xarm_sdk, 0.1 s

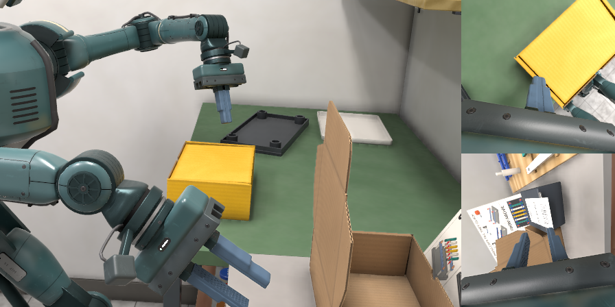R 597 -519 940, 85 1 -53, -53 1 -85, 31. L 476 210 935, 25 -33 -91, -79 -61 0, 0. Base. Camera 632 -1109 1293, -10 94 -32, 99 12 5
right.set_servo_cartesian([596.6, -518.5, 940.1, -122.1, 0.6, -89.8])
right.set_gripper_position(240)
left.set_servo_cartesian([475.8, 209.7, 935.2, 179.8, -24.4, -52.5])
left.set_gripper_position(0)
base.move(0.0, 0.0, 0.0)

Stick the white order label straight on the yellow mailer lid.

right.set_servo_cartesian([596.4, -517.1, 940.1, -122.1, 0.4, -89.8])
left.set_servo_cartesian([475.8, 209.8, 935.0, 179.8, -24.4, -52.5])
